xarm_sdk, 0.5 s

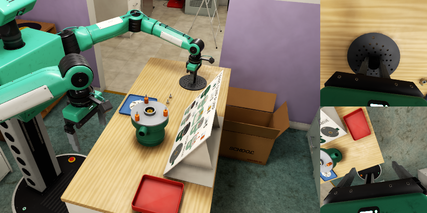R 584 -217 320, 1 0 -100, 0 -100 0, 110. L 605 626 18, 0 0 -100, -2 -100 0, 29. Base. Camera 1014 -631 873, -34 70 -63, 90 45 1
right.set_servo_cartesian([584.5, -217.2, 319.7, -179.8, -0.3, 0.0])
right.set_gripper_position(850)
left.set_servo_cartesian([604.7, 625.8, 17.9, -179.9, -0.1, -1.0])
left.set_gripper_position(221)
base.move(0.0, 0.0, 0.0)

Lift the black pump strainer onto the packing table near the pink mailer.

right.set_servo_cartesian([585.2, -216.4, 319.4, -179.8, -0.3, 0.0])
left.set_servo_cartesian([605.2, 627.3, 18.3, -179.9, -0.1, -1.0])
left.set_gripper_position(2)
